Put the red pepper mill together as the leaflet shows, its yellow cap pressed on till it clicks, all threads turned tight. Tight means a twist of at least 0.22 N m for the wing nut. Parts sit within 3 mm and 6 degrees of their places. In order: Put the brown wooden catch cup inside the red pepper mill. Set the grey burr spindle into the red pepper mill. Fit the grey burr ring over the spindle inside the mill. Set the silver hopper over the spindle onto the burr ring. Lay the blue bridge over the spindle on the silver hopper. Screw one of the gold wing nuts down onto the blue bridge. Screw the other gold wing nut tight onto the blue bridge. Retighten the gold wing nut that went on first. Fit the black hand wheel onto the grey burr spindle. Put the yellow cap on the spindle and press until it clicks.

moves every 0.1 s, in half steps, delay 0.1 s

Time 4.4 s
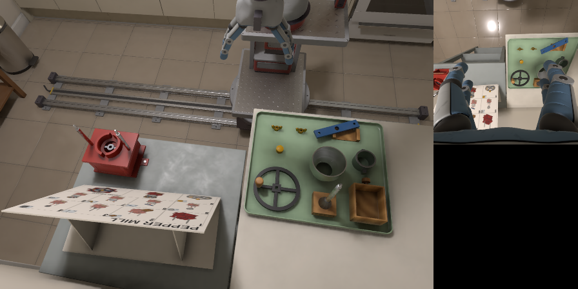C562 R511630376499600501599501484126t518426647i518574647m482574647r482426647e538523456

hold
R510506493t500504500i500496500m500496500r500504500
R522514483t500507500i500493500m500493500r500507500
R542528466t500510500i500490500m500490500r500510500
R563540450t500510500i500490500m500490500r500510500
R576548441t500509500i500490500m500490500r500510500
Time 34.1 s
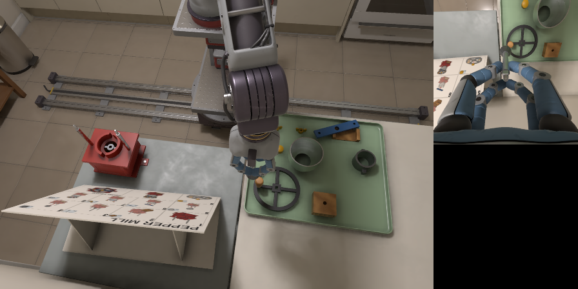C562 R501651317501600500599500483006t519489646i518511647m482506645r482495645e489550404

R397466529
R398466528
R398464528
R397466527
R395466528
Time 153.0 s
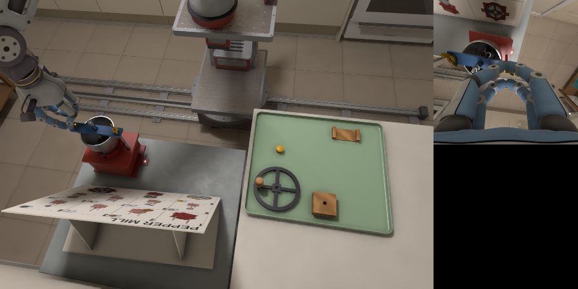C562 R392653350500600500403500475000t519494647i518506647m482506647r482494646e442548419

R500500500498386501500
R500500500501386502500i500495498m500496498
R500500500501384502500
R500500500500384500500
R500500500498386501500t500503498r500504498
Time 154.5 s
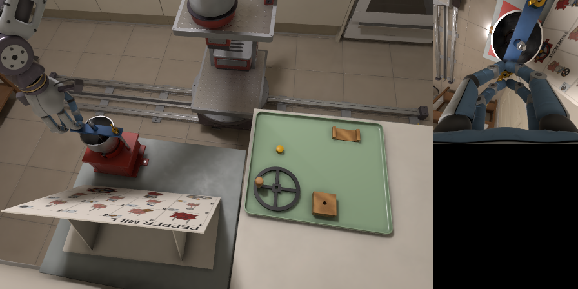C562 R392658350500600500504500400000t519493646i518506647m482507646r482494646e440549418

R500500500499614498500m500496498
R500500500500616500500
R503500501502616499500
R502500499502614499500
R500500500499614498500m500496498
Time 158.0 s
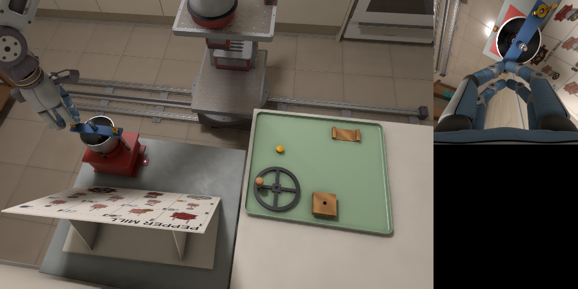C562 R392654350500600499537499407000t519493646i518506646m482507646r482494645e442548419

R500504500500502500500
R498518501502512499500
R498532501502528499500
R497528499500562500500
R500512500500594500500
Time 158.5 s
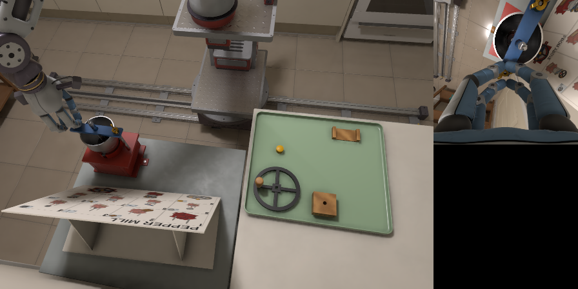C562 R392658350500600500515500401000t519493646i518506646m482507646r482494646e440549418

R500500500500612500500
R500500500502616499500r500503499
R500500500501616497500
R500500500499616498500
R503500501500616500500
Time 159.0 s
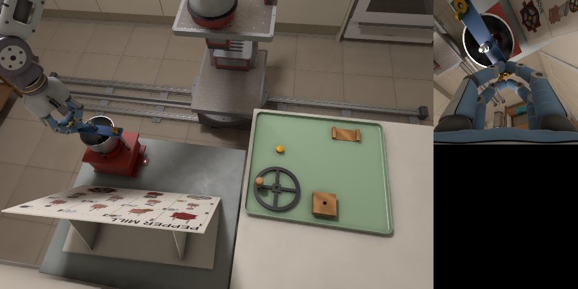C562 R392658350500600500423500436000t519493646i518506646m482507646r482494646e440549418

R503500501502616499500
R500500500502616499500r500502499
R499500498500616500500m500497498
R502500499500616500500
R502500499499616498500
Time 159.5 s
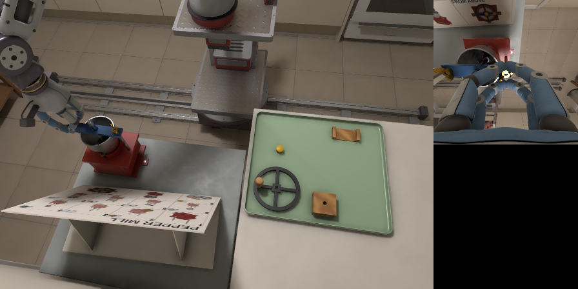C562 R392658350500600500406500534000t519493646i518506646m482507646r482495646e440549418

R500500500499616498500
R500500500502616499500
R500500500502616499500
R500498500502604499500
R501482502500554500500
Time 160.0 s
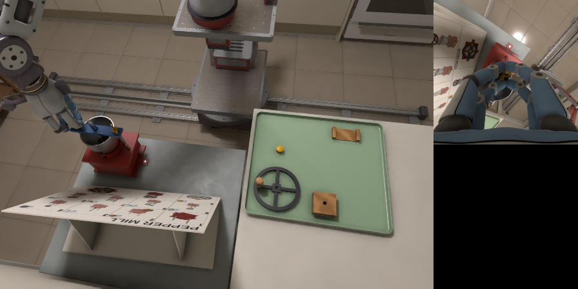C562 R392658350500600500479500598000t519493646i518506646m482507646r482494646e440549418

R500468500500492500500
R500472500500438500500
R500492500500404500500m500496499
R500500500498388501500
R500500500498386501500
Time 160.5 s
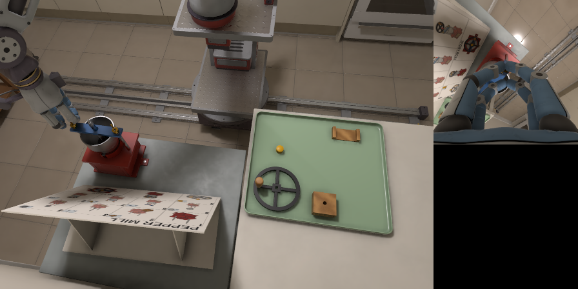C562 R392654350500600500432500574000t519493646i518506646m482507646r482494646e441548419

R500500500499386503500
R500500500501386502500
R500500500500386500500
R500500500500386500500
R500500500498386501500
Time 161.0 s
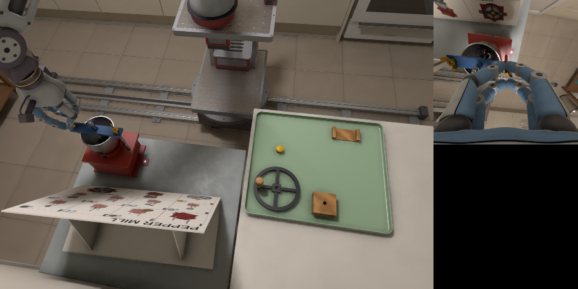C562 R392654350500600500400500490000t519493646i518506646m482507646r482494646e441548419

R500500500498384501500
R500500500500386500500
R500500500500386500500
R500500500498386501500
R500500500498386501500
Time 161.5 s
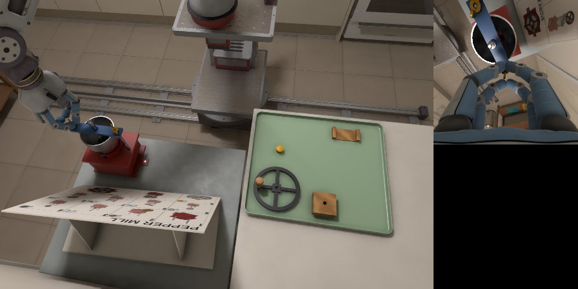C562 R392654350501600500457500410000t519493646i518506646m482507646r482494646e441548419

R500500500499386503500
R500504500501394502500
R500518500
R499534498500500500500
R500526500500558500500r500503499
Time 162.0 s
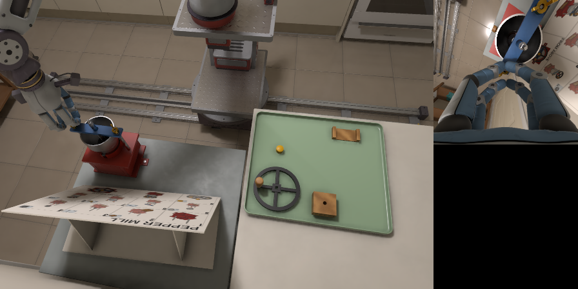C562 R392657350500600500529500404000t519493646i518506646m482507646r482494646e441549418

R501510502500596500500
R500500500499612498500
R500500500499614498500i500496499
R500500500501616497500
R501500502502616499500
